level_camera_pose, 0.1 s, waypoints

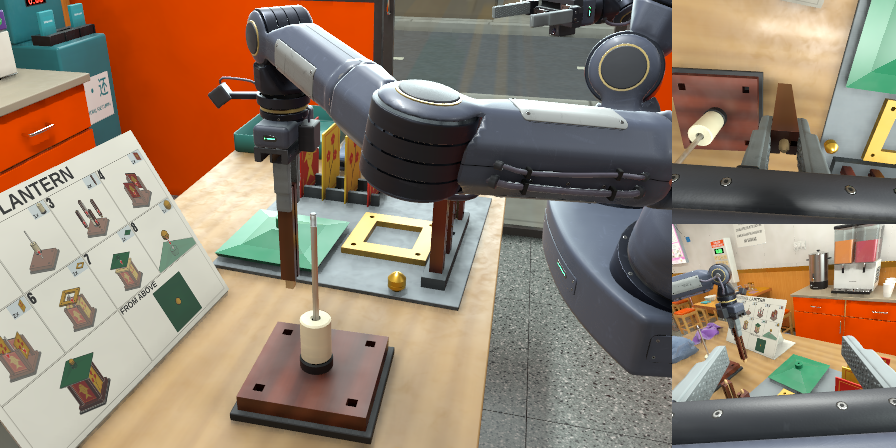R 317 184 1177, -95 7 -32, -32 2 95, 110. L -70 373 824, 0 100 0, 27 0 96, 21. Base. Camera 582, 0 45 89, 100 1 0
R579546544405507468468502595110 L483593456500600500527500596021 B500500500

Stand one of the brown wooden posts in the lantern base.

L481593449500600500533500594010
